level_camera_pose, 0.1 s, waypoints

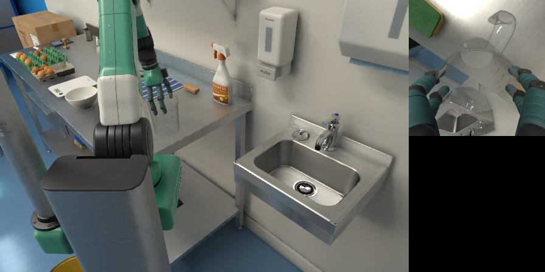R -191 556 1040, 17 98 -2, 11 0 99, 104, tips 19 -60 148, 18 60 147, -18 60 147, -18 -59 147. Camera 1586, -3 57 82, 100 6 0
R452639510517598498511500599104t500500500i500500500m500500500r500500500

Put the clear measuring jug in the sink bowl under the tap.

R452637510517598498511500599090t500535500i500444493m500444493r500556492
